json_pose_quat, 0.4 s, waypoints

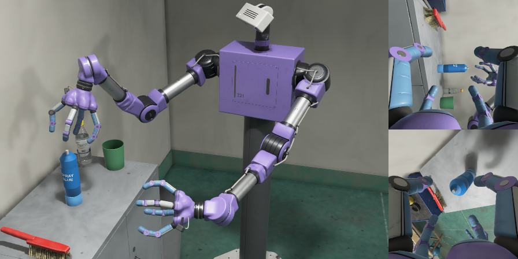R 723 -529 305, 40 -15 -90, -34 89 -30, 129, tips 0 -74 179, 74 0 179, 0 74 179, -74 0 179. L 811 -155 126, 34 -94 0, 64 23 73, 129, tips 0 75 179, 74 0 178, 0 -74 178, -74 -1 178. Camera 1932 601 1089, -81 -40 -44, -44 90 -2
{"right": {"position": [0.723, -0.529, 0.305], "rotation": [0.186, -0.201, 0.955, -0.117], "gripper": 0.129, "thumb": [0.000, -0.074, 0.179], "index": [0.074, 0.000, 0.179], "middle": [0.000, 0.074, 0.179], "ring": [-0.074, 0.000, 0.179]}, "left": {"position": [0.811, -0.155, 0.126], "rotation": [0.693, 0.602, 0.369, -0.144], "gripper": 0.129, "thumb": [0.000, 0.075, 0.179], "index": [0.074, 0.000, 0.178], "middle": [0.000, -0.074, 0.178], "ring": [-0.074, -0.001, 0.178]}}

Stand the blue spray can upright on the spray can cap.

{"right": {"position": [0.711, -0.524, 0.333], "rotation": [0.204, -0.202, 0.949, -0.130], "thumb": [0.000, -0.075, 0.179], "middle": [0.000, 0.075, 0.179]}, "left": {"gripper": 0.130, "thumb": [0.000, 0.075, 0.178], "index": [0.075, 0.000, 0.178], "middle": [0.000, -0.074, 0.179]}}
